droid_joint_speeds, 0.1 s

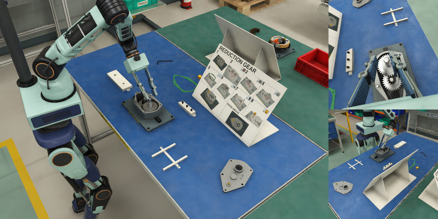R joints 34 47 56 130 -85 83 -19, 412 -103 127, 11 -69 -72, -99 -17 1, 33. Torso joints 426. Base. Camera -28 -1157 1057, 32 67 -67, 90 -45 -1

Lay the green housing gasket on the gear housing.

[-0.41, 0.28, -0.07, -0.68, 0.07, 0.35, -0.28, 0.47, 0.004, 0.000, 0.000, 0.00]
